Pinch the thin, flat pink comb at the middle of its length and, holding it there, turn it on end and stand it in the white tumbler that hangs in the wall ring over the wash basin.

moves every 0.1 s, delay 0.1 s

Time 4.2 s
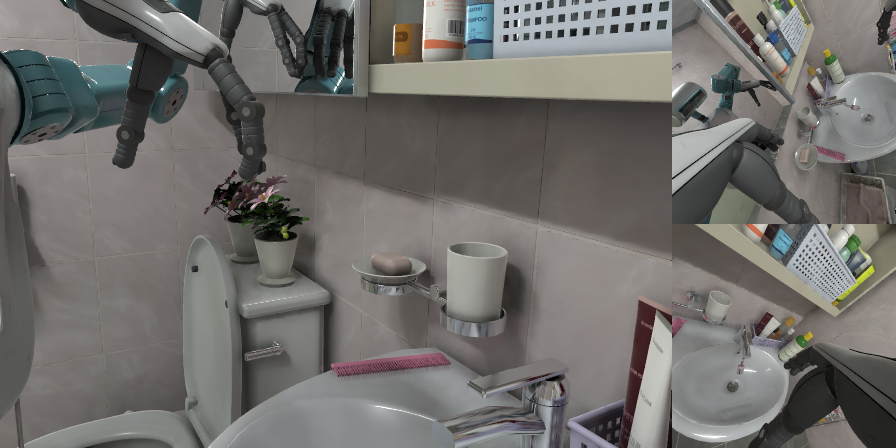C513 R471514369500600500596500471096t515488623i521606624m504606625e435468304 L472494466500600500404500528096t515512623i521394624m504394625e422502508

hold
Lm500502500
Li498500500m500519499
Li496500500m500544485
Li495500500m501555462
Lm502540457
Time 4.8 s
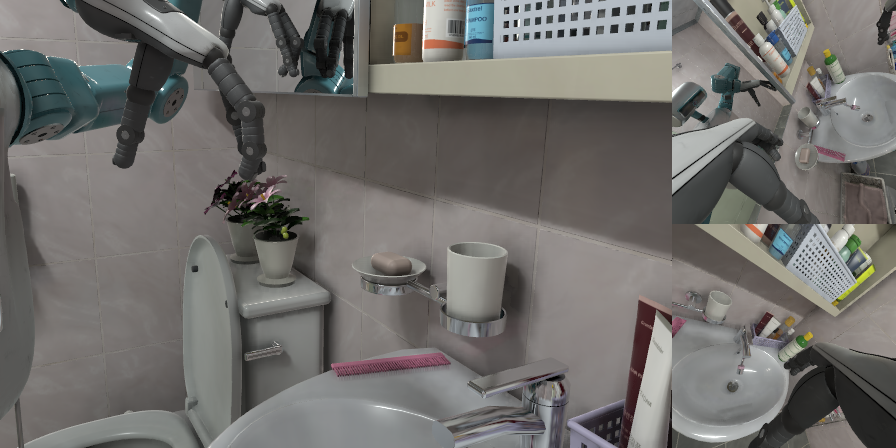C513 R471514369500600500596500471096t515488623i521606624m504606625e435468304 L472494466500600500404500528086t515512623i518395624m504428617e422502508

Li498500500m502517469
Lm501504487
Lm500501493
Li500501500
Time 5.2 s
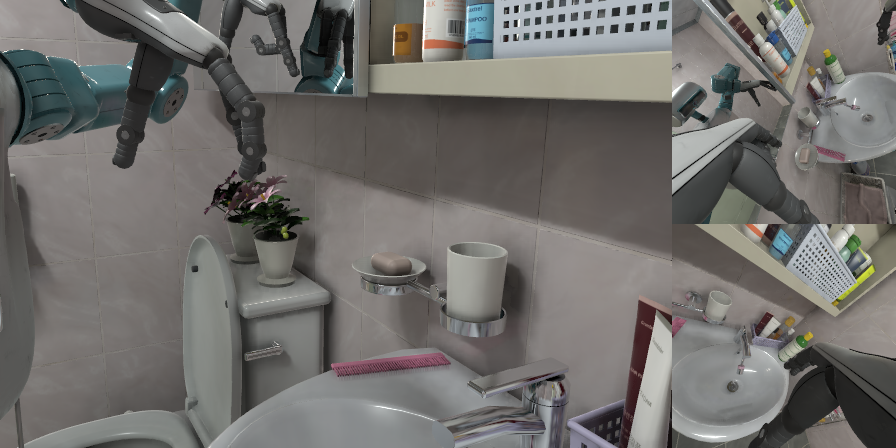C513 R471514369500600500596500471096t515488623i521606624m504606625e435468304 L472494466500600500404500528072t515512623i516395624m506456578e422502508

L499507501500503498500t500494501i500506501m500500497
L497518503500508494500t500489501i500511501
Re500500500 L494531504501514491500t500488501i500514498e462530505
L494541504501519488500t500489499i499514492
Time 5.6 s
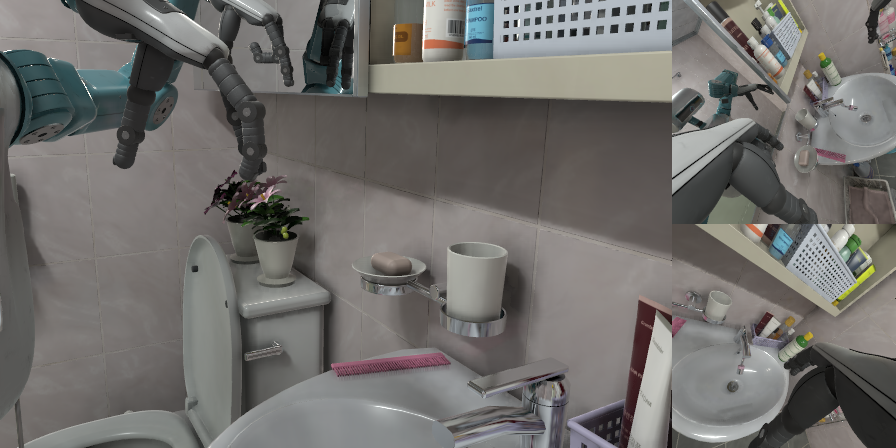C513 R471514369500600500596500472096t515488623i521606624m504606625e435468304 L472499467506600500407505536059t515504624i516404625m506456575e417505510

L497548503502521486500t500490493i500513484
L500552502503520486500t500488485i500510485
L503552499504519487500t500489484i500503492
L507552497506518489500t500492494i500503497e469530486
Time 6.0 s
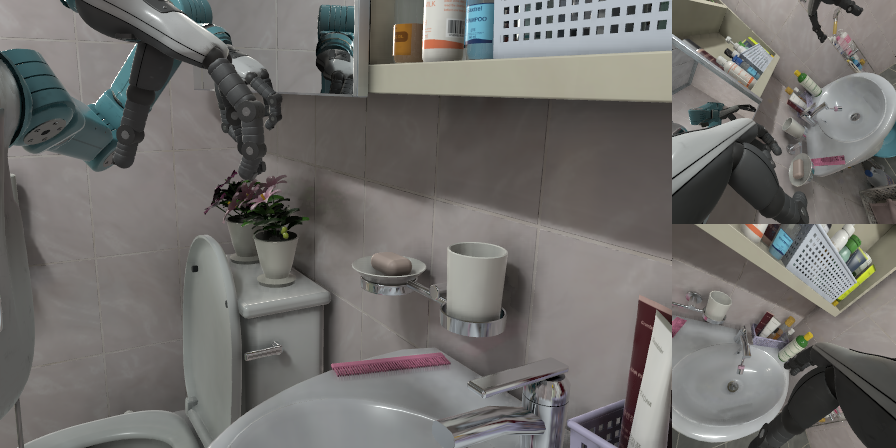C513 R471514369500600500596500471096t515488623i521606624m504606625e435468304 L472520468525597499424520562035t516488614i516422609m506456575e397523508

L512551495507515490500t500491501i502510497m500500497e477521488
L515550493508513491500t500500499i500501500m500500499
L518549491509511492500t500495496i500504499m500500498
L521547488509509493500t500503496i499495501m500500502
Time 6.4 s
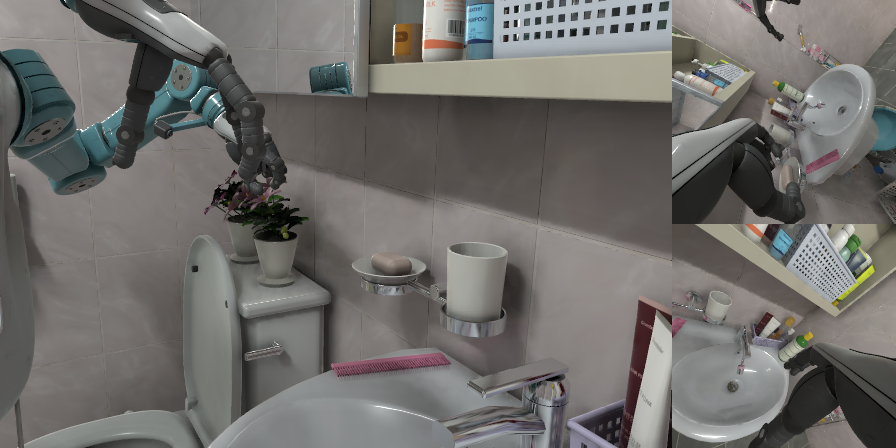C513 R471514369500600500596500471096t515488623i521606624m504606625e435469304 L478541465539592502443522579026t516482610i516426607m506456573e387533503

L524544486509506494500
L527542484510504495500
L530541482510503496500
L531539480510502496500
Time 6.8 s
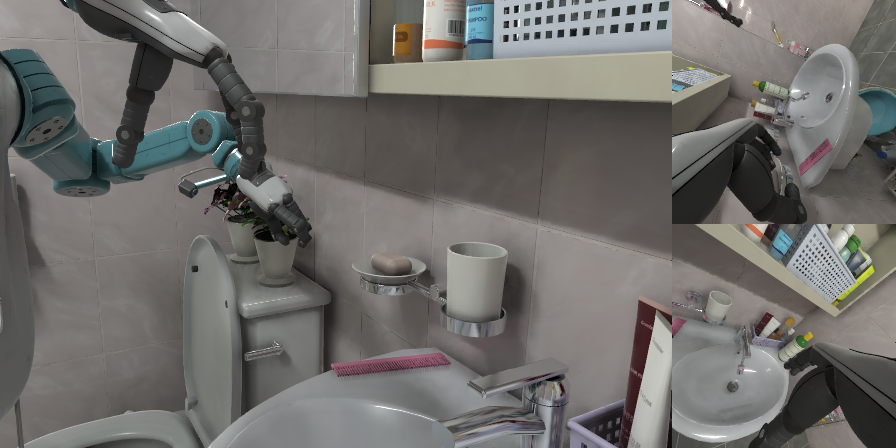C513 R471514369500600500596500471096t515488623i521606624m504606625e435468304 L489560459547588511451515586029t516483607i516423608m506456575e391535503

L532537478510501496500
L532535476510501497500
L531532476509501497500
L529528478507501497500
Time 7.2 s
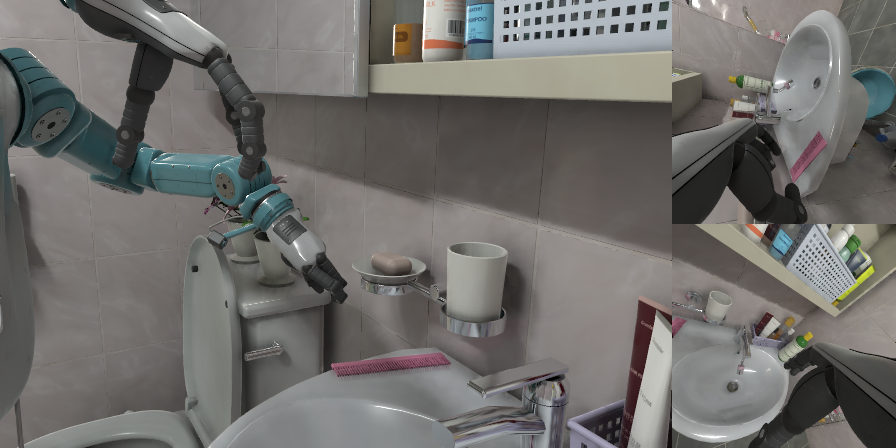C513 R471514369500600500596500471096t515488623i521606624m504606625e435468304 L502576450551583522454505589030t516484607i516423608m506456575e408534504

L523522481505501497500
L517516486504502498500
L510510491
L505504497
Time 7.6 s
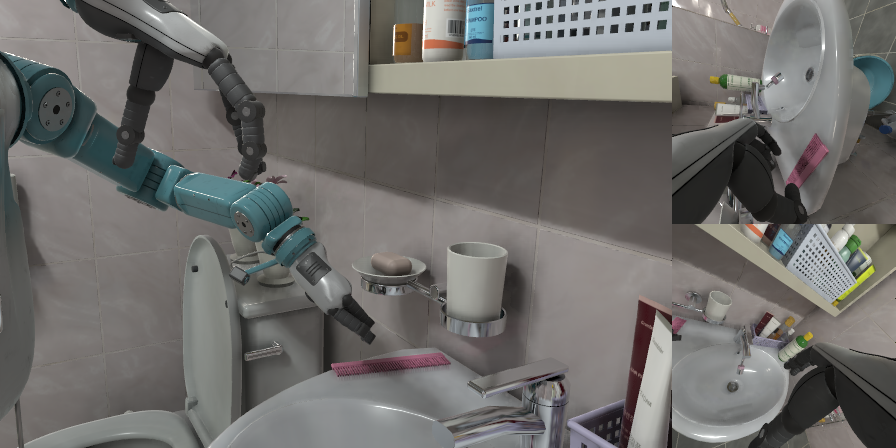C513 R471514369500600500596500471096t515488623i521606624m504606625e435468304 L511585442555579527457500590030t516484607i516423608m506456575e422539500

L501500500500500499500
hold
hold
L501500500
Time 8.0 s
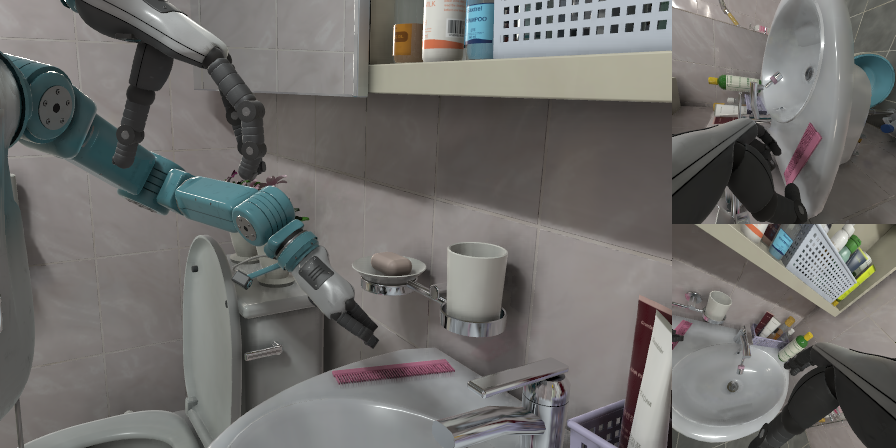C513 R471514369500600500596500471096t515488623i521606624m504606625e435468304 L511585442556579527457500590030t516484607i516423608m506456575e422541499

hold
L501501497499501501500
L502503492499503503500
L503505488498504504500
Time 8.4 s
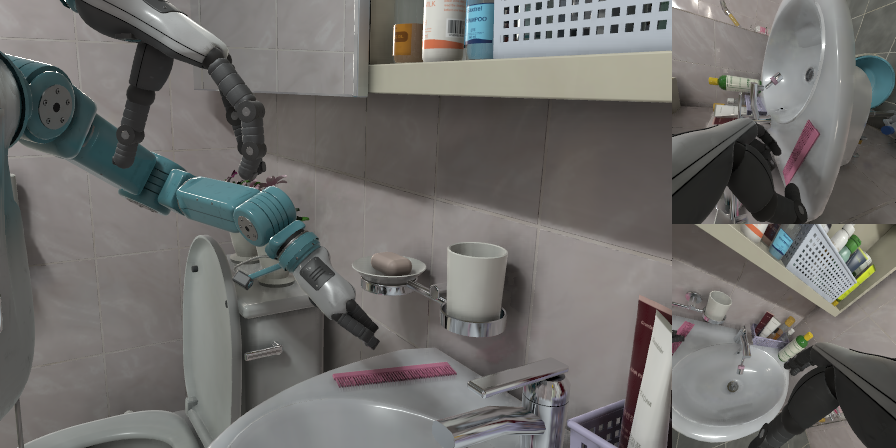C513 R471514369500600500596500471096t515488623i521606624m504606625e435469304 L512586441555580526458500591030t516484607i516423608m506456575e423541498

L504506485498506505500
L504506484498506505500
L504505486498505504500
L502504491498503503500
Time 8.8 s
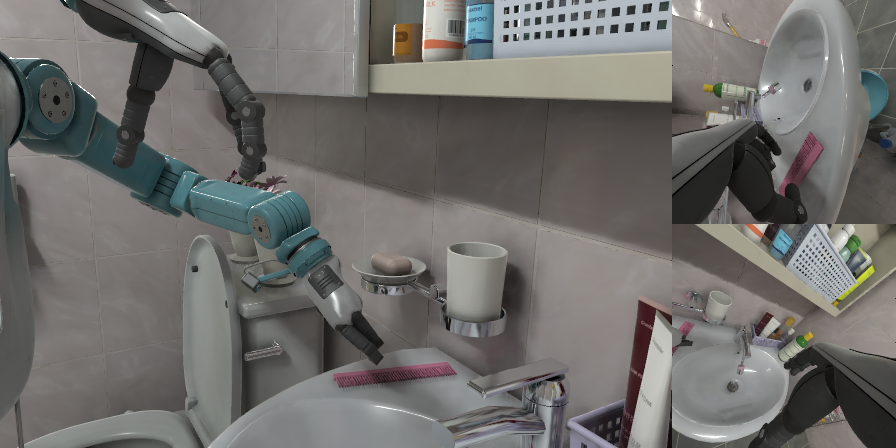C513 R471514369500600500596500471096t515488623i521606624m504606625e435468304 L513588434551584519465500594030t516484607i516423608m506456575e429541496

L501502496
hold
hold
L501500500
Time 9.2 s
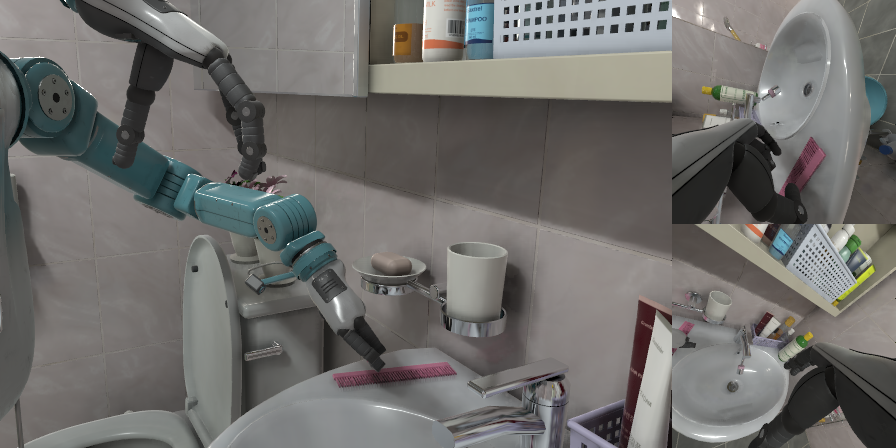C513 R471514369500600500596500471096t515488623i521606624m504606625e435468304 L514589432550585517467500594030t516484607i516423608m506456575e430542495

L508502502501499499500
L516505503501498498500
L520510504501498497500
L520513504501497497500
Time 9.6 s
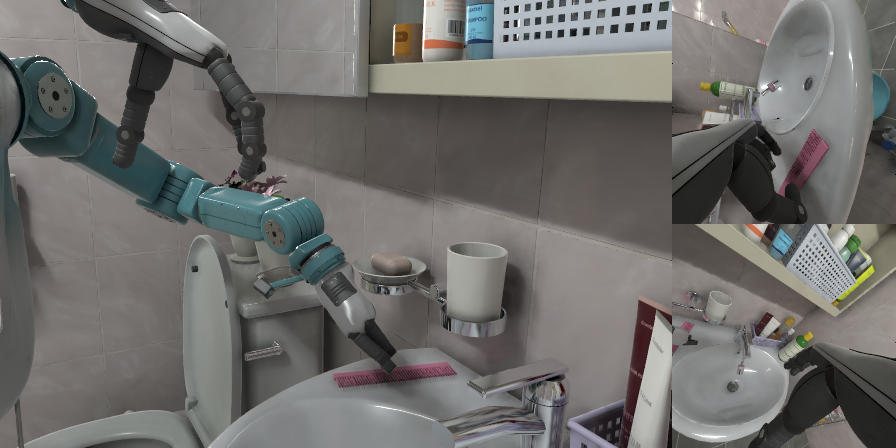C513 R471514369500600500596500471096t515488623i521606624m504606625e435468304 L518591433551584519465500594030t516484607i516423608m506456575e432544493

L514513503501498497500
L506511502
hold
L500502500
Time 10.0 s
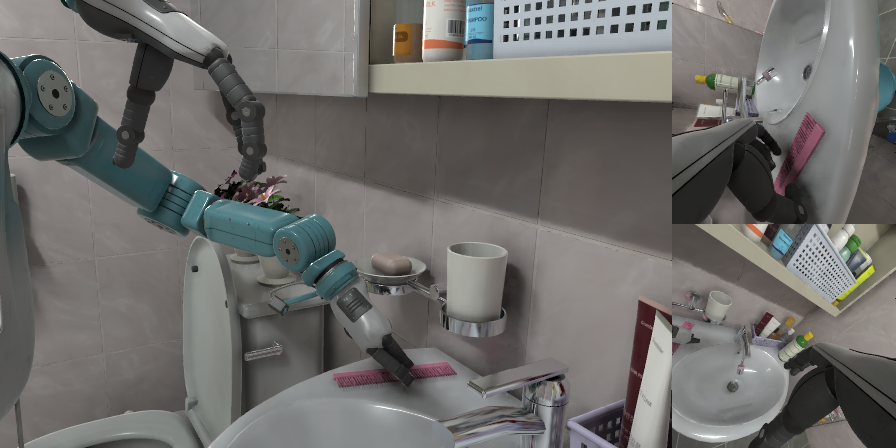C513 R471514369500600500596500471096t515488623i521606624m504606625e435469304 L523596435553582521463500593030t516484607i516423608m506456575e433548490

hold
hold
hold
L500502501
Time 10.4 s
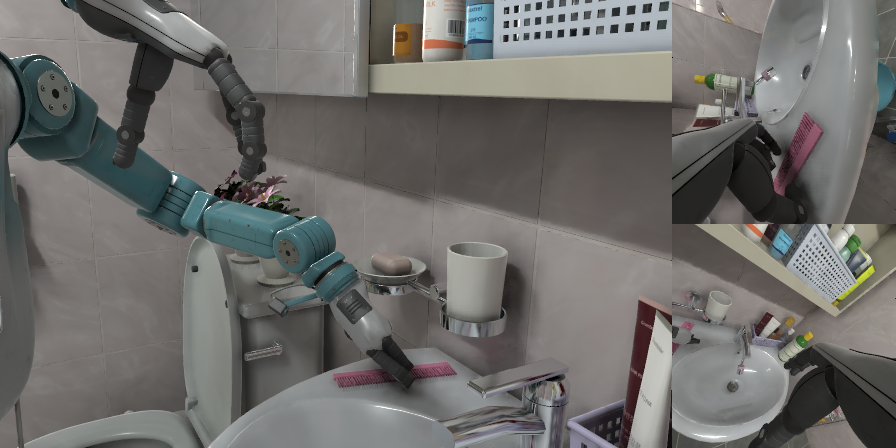C513 R471514369500600500596500471096t515488623i521606624m504606625e435468304 L523596435553582521463500593030t516484607i516423608m506456575e433548489

L500504500
hold
L500501500t501496499i500503500
Li501505500
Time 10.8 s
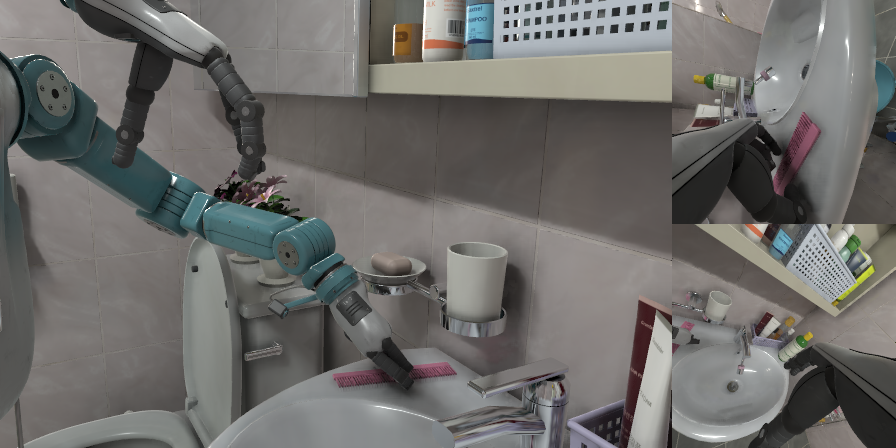C513 R471514369500600500596500471096t515488623i521606624m504606625e435468304 L523597435553582521463500593030t515484607i516423608m506456575e433548489

L500501500t502494500
Lt501496500i501505500
Li501505500
L500502500i500505500
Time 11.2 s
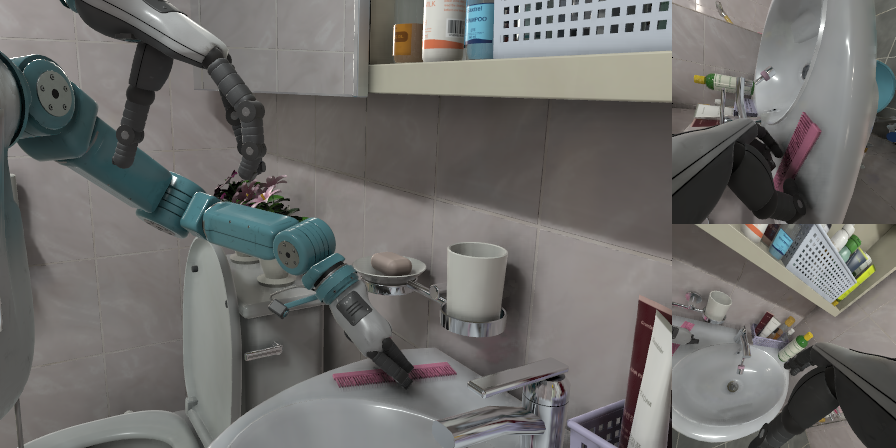C513 R471514369500600500596500471096t515488623i521606624m504606625e435469304 L523597435553582521463500593021t516478606i517428607m506456575e433548489

Lt500499500i500505500
Lt501497500i501505500
Lt500501500i500501500
Lt500498499i500502499m500500498
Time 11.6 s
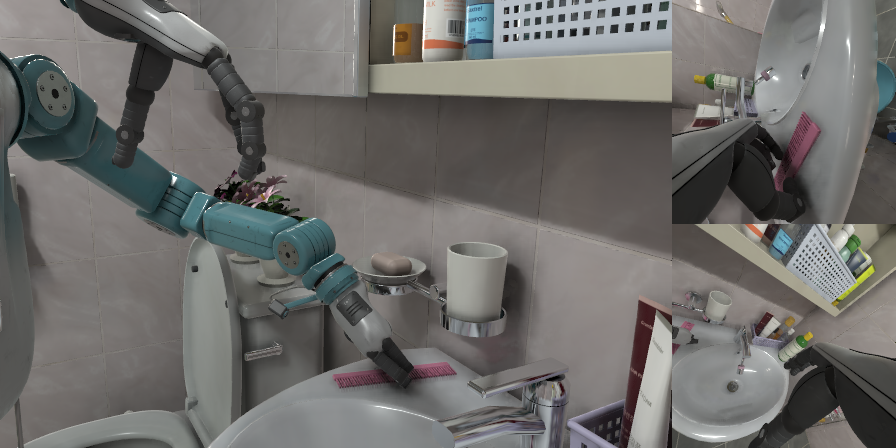C513 R471514369500600500596500471096t515488623i521606624m504606625e435468304 L523596434553582521463501593018t517477607i517432608m506456575e433548489

Li500503499m500500497
Lt501496499m500500497
Li501504499m500500497
Lm500500497
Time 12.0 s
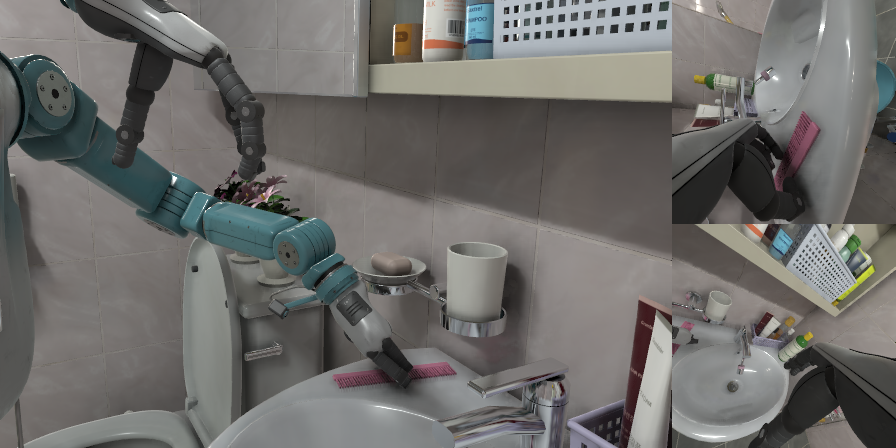C513 R471514369500600500596500471096t515488623i521606624m504606625e435469304 L523597434553582521463501593018t516476606i517431607m506456572e433548489

Lm500500497
L499502500i501506498m500500497
L494502498500499502500t501496499m500500497
L489502496499499505500t500495499i501507498
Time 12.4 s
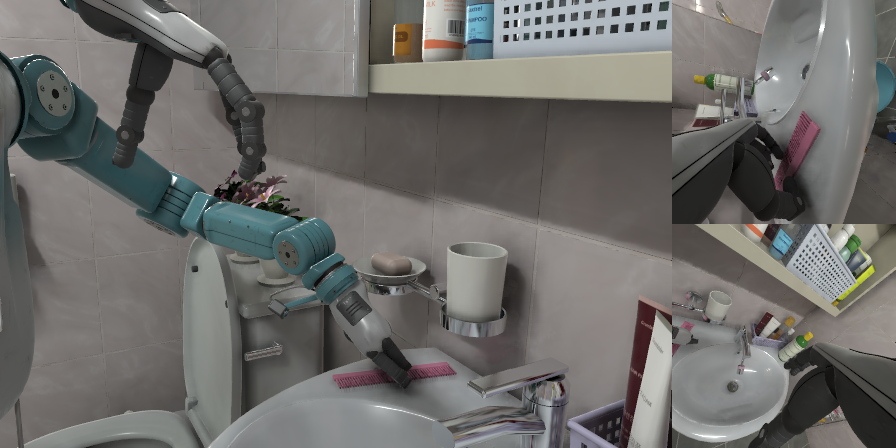C513 R471514369500600500596500471096t515488623i521606624m504606625e435469304 L523597434553582521463500593018t517476606i517431608m506456568e433548489

L484502495497500508500
L482503494495500512500t500493498i501508497m500500499
L481503493494500515500i502509497
L481503493493500517500t501492497m500499498
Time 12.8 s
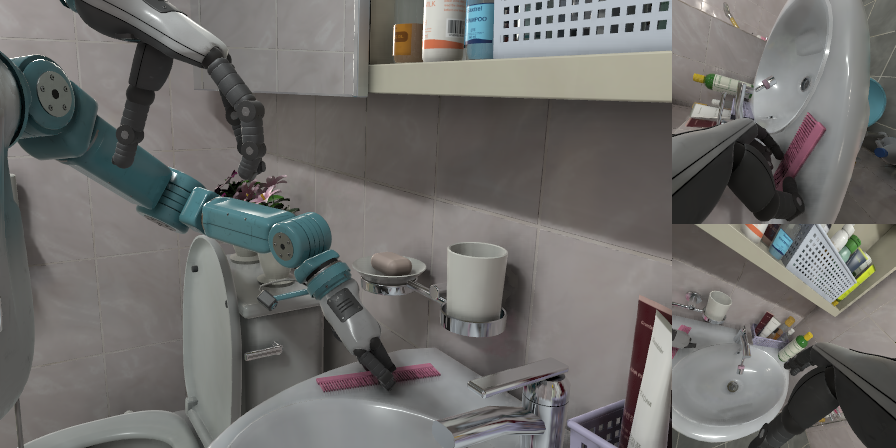C513 R471514369500600500596500471096t515488623i521606624m504606625e435468304 L516597432542589517462500593018t516476607i517431608m506456566e433547491

L482503493493500518500t502491497i502510496
L483504494492500518500
L483504494493500517500
L483503494494501514500
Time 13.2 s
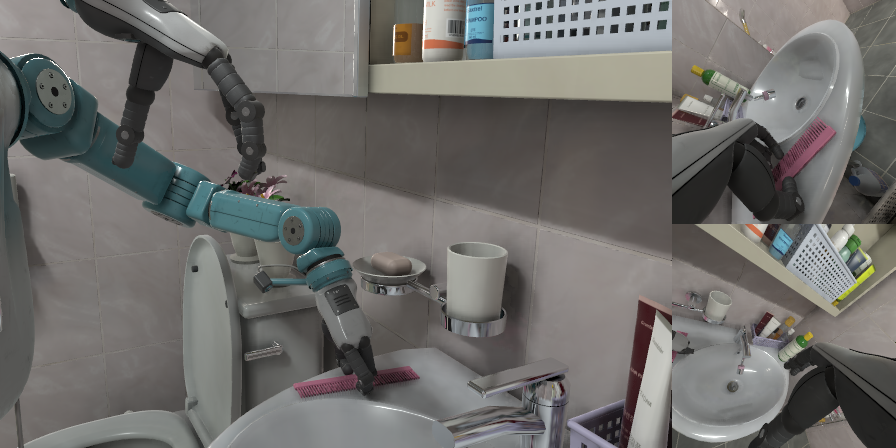C513 R471514369500600500596500471096t515488623i521606624m504606625e435469304 L508597429519598507462501592018t516476606i518431608m506455564e435545491

L488500496497501509500i501511496m500500499
L492495499499500503500
L488488502499498497500
L483480504499497493500t499493497i501508497m500500499
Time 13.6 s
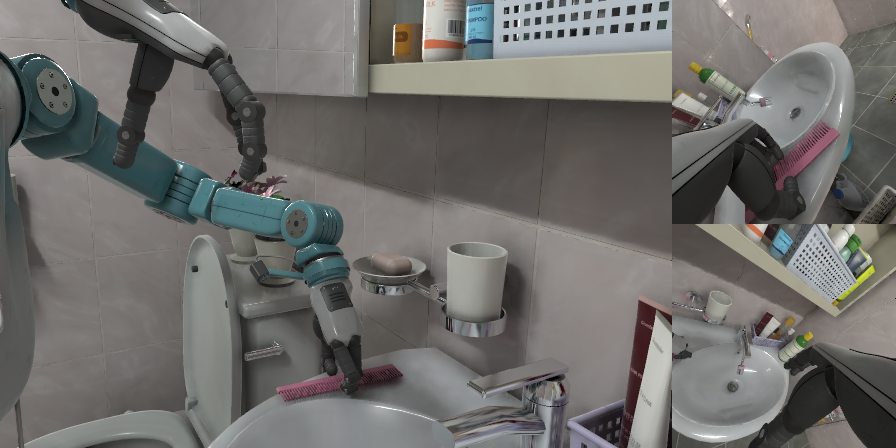C513 R471514369500600500596500472096t515488623i521606624m504606625e435469304 L503596428509600503462501592018t518476607i517432608m506455563e436544491

L484468502499495489500t499496498i501505498
L491459498498494486500t499495498i501506498
L505456496498493485500t500494497i501507497e491485510
L519458496498493485500t500493497i501508497
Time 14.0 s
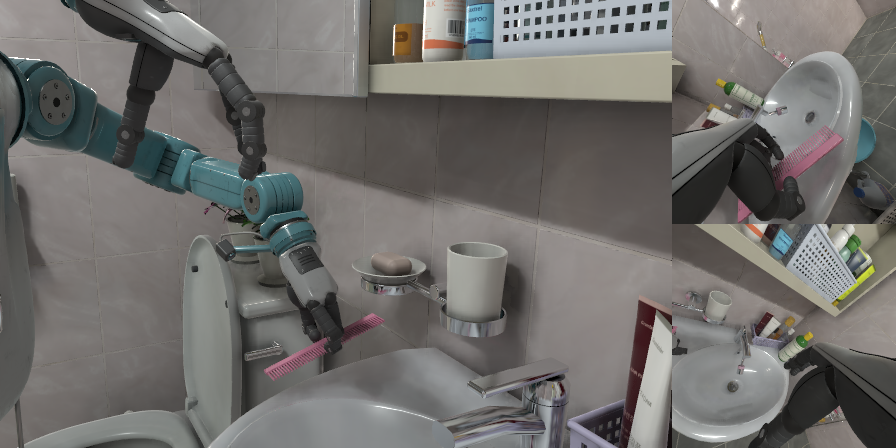C513 R471514369500600500596500471096t515488623i521606624m504606625e435468304 L499581428526596502456510589018t517476607i517432608m506455563e429533501

L528460497498493486500t500494498i501507497
L530461497498493487500t500495498i501506498
L530462498497492487500t500496498
L529462499497492486500i501505498
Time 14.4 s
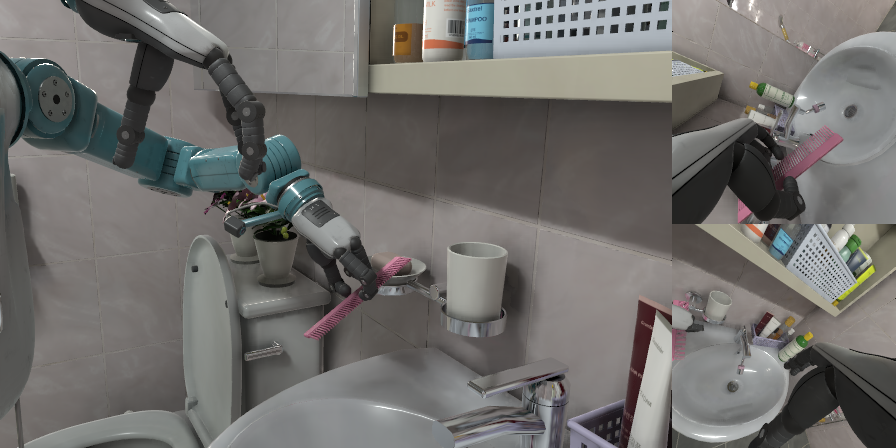C513 R471514369500600500596500471096t515488623i521606624m504606625e435468304 L511563427545589503450522583018t517476607i517432608m506455563e430534499

L529461500497492485500
L528460501497491484500
L526460502496490482500
L524461503496489480500t499495498i501506497
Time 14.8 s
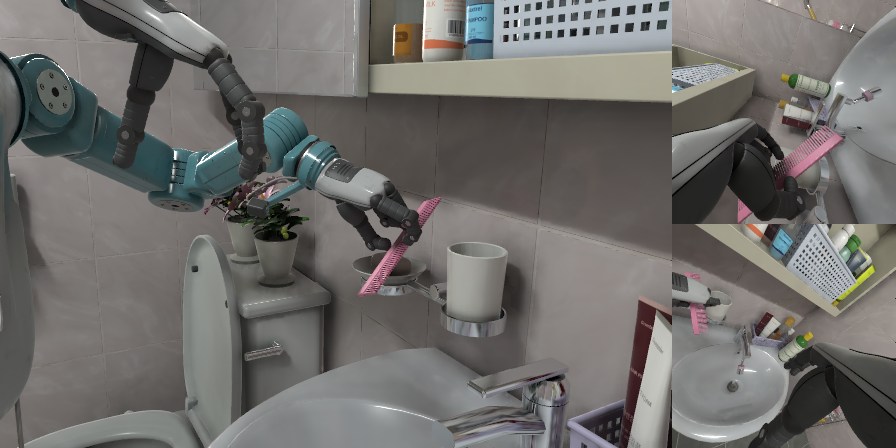C513 R471514369500600500596500471096t515488623i521606624m504606625e435468304 L524546427563577506446538575018t517476607i517432608m506455563e435539494

L521465503495489479500t499494498i501507497
L519471503495488478500t499493497i501508496
L518476504498487477500t500492497i501509496
L518481505501486478500t501491497i502510496
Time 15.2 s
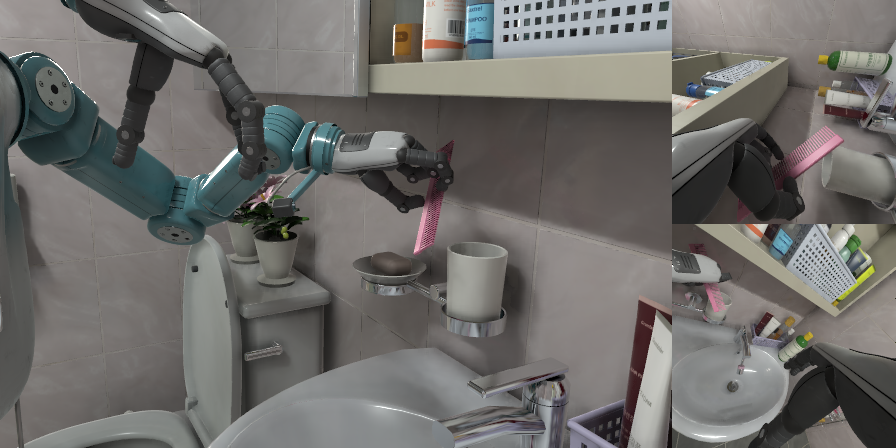C513 R471514369500600500596500471096t515488623i521606624m504606625e435468304 L534531428582555514450560562018t517476607i517432608m506455563e438550485

L520488506507486484500i502511496
L521493507512487490500t500491496
L518496506513490496500t500492497i501509497
L513499504510493500500t500493497i501508497
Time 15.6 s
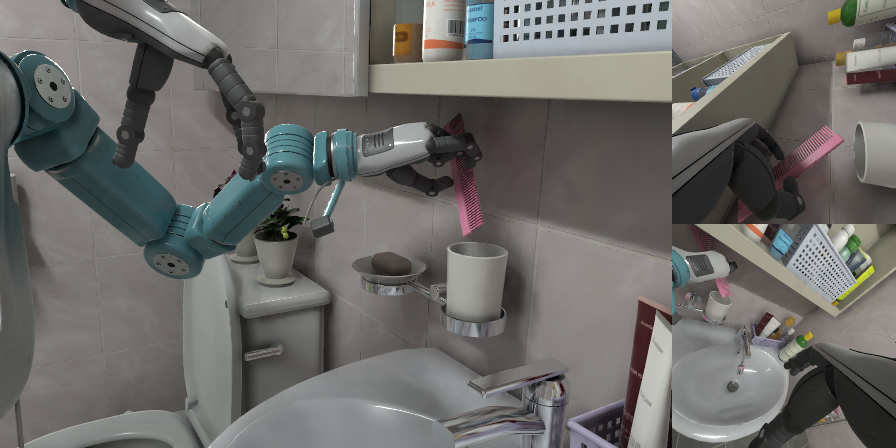C513 R471514369500600500596500471096t515488623i521606624m504606625e435468304 L542525432587535535451563560018t517476607i517432608m506455563e440560471

L506499503506496501500t500496498i501505498
L502500501
hold
hold
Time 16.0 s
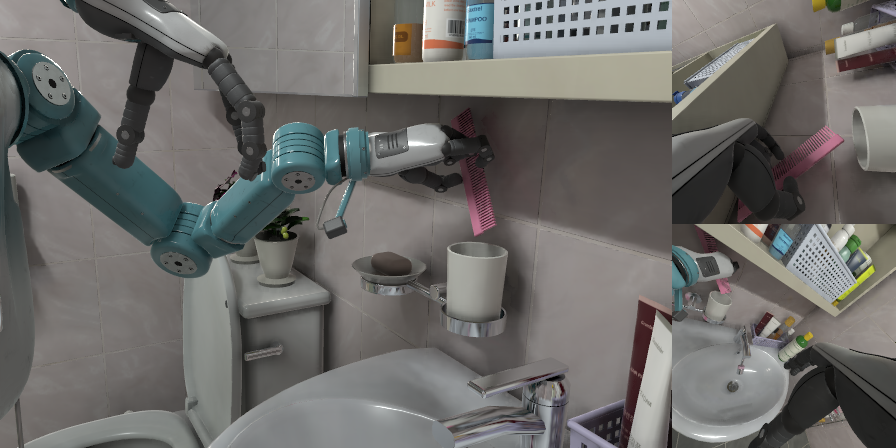C513 R471514369500600500596500471096t515488623i521606624m504606625e435468304 L545525433585532542447558562018t517476607i518432608m506455563e444558469

L500504497504501502500
L501509494509501503500
L502513491514501505500
L502516489517501507500
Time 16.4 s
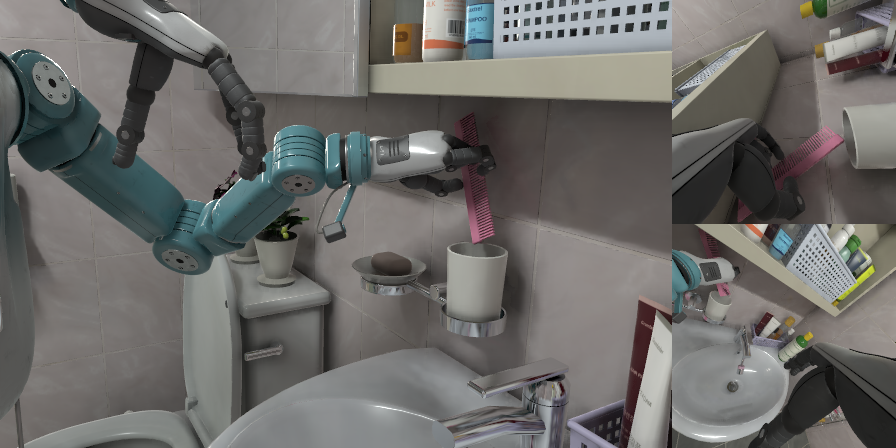C513 R471514369500600500596500471096t515488623i521606624m504606625e435468304 L545528431584531544446550568018t517476607i518432608m506455563e445558470

L503519489518501508500
L503520489518502507500
L503520489518502507500
L503521489517501508500
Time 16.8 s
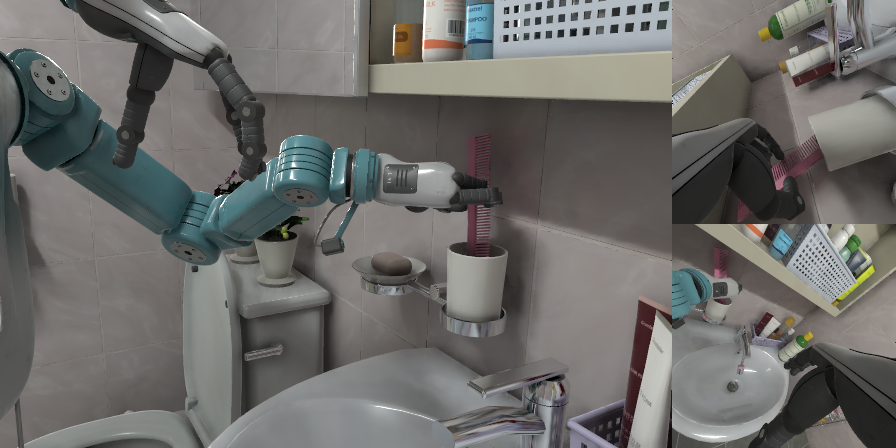C513 R471514369500600500596500471096t515488623i521606624m504606625e435468304 L546535427582527550444524579018t517476607i518432608m506455563e448554471

L503519489515501507500
L503517490513501506500
L502512493510501504500
L501507496506501502500
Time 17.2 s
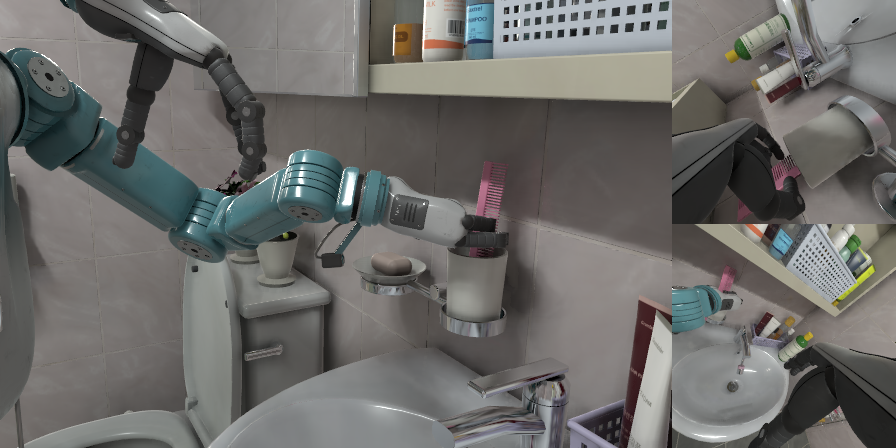C513 R471514369500600500596500471096t515488623i521606624m504606625e435468304 L547543423580523555443501582018t517476607i518432608m506455563e452552469

L500504498
hold
L500500500500500501500
hold
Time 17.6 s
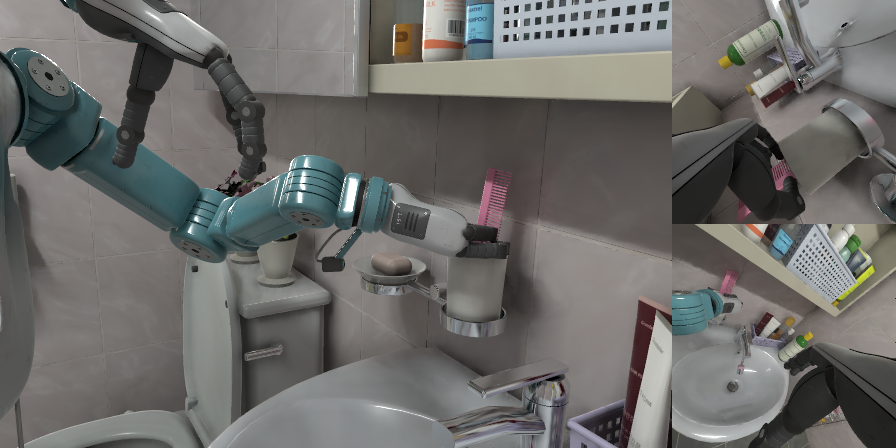C513 R471514369500600500596500472096t515488623i521606624m504606625e435468304 L547545422581522555444498583018t517476607i518432608m506455563e452552468

L500500500
Lt499497499i500504498
Lt500499499i500501499
Lt500501500i500499500
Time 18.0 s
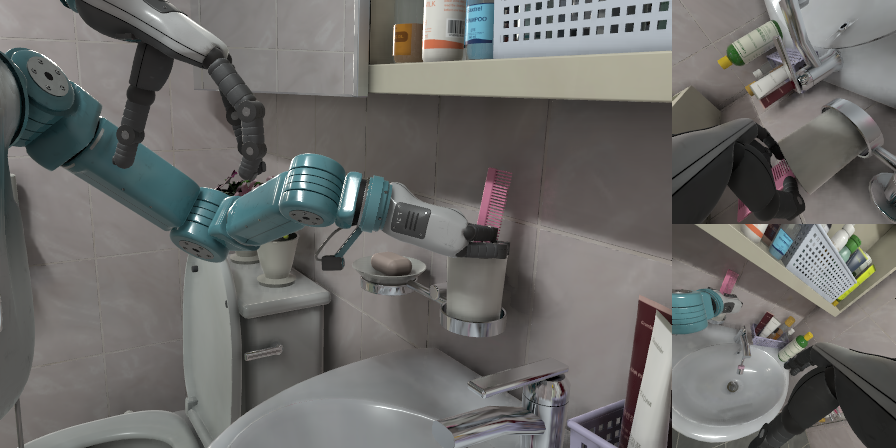C513 R471514369500600500596500471096t515488623i521606624m504606625e435468304 L548544422580523555444497583018t517476607i517432608m506455563e452552468

Lt500502500i500499500
Lt500503500i500498500
Lt499506500i499493500m500501504
Lt499504500m500501506
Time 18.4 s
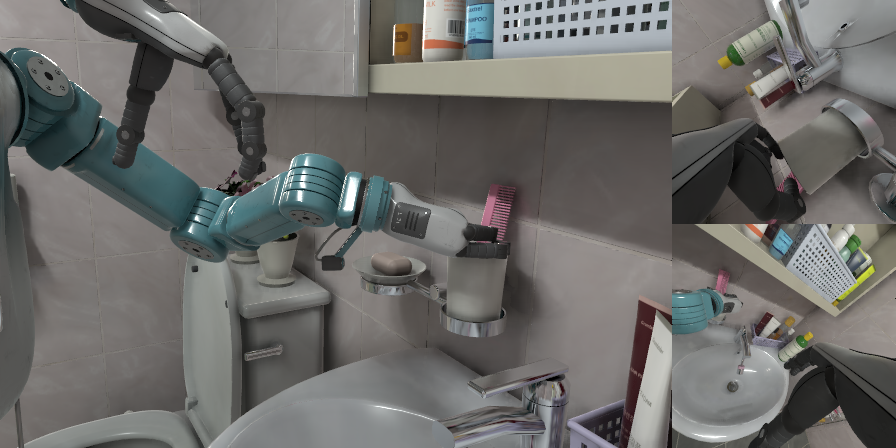C513 R471514369500600500596500471096t515488623i521606624m504606625e435468304 L547544422580523555444497583021t517478607i517430608m506455563e452552468

Lm500500506
L499499499t500501500i500498500m500500506
L493497495t500502500i500498499m500500505
L484495489m500501504
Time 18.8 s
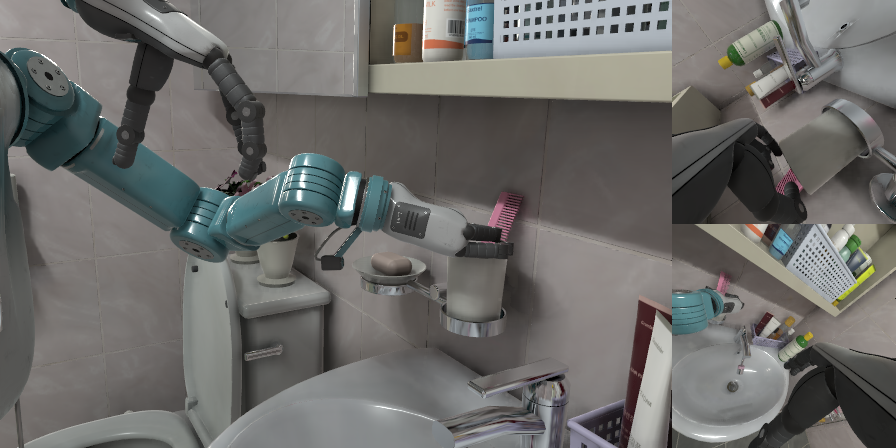C513 R471514369500600500596500471096t515488623i521606624m504606625e435468304 L547544422580523555444497583027t516482607i516424608m506456571e452552468

L470494481
L459494475
L457496473m500500501
L460498475
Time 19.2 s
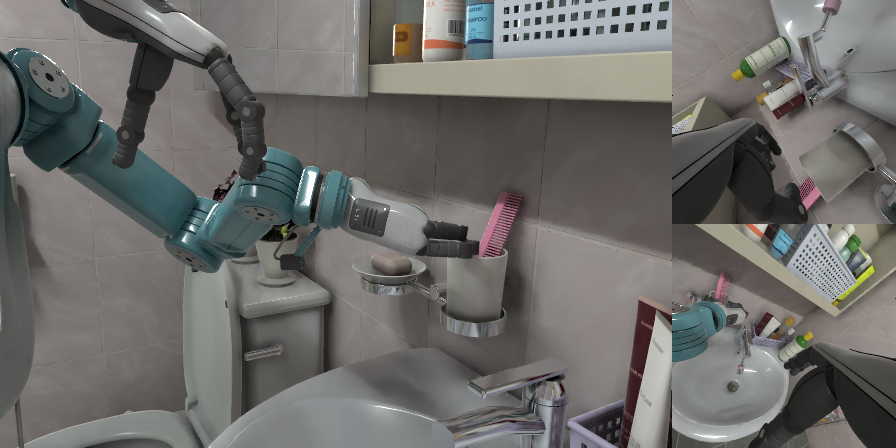C513 R471514369500600500596500471096t515488623i521606624m504606625e435468304 L533542413581523555444497583029t516484607i516423607m506457574e451555465

L467499480
L475499485
L486500491
hold
